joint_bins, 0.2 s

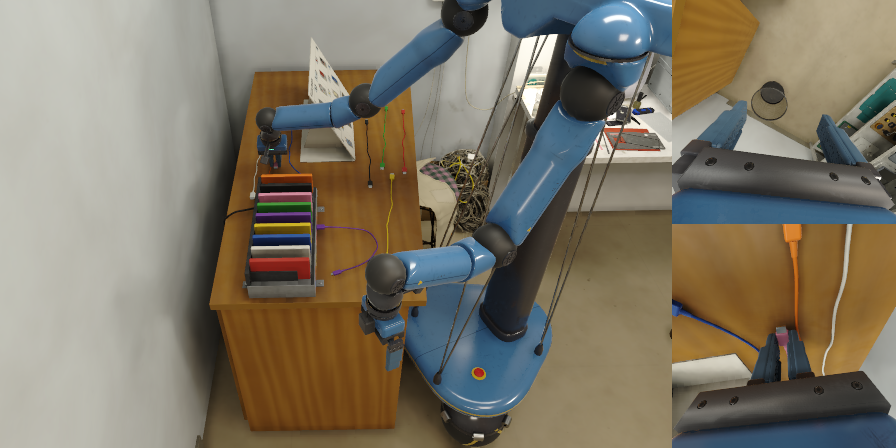R joints 37 35 43 -18 -75 81, 486 -607 775, -13 -28 -95, 91 -41 0, 15. L joints 10 25 90 0 -115 -10, 565 297 928, 0 0 -100, 0 100 0, 94. Torso joints 698. Base. Camera 923 888 1915, -30 -67 -68, -91 42 -1

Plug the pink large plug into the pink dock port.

130 126 142 129 117 123 0 128 128 128 128 128 128 255 128 128 128 128
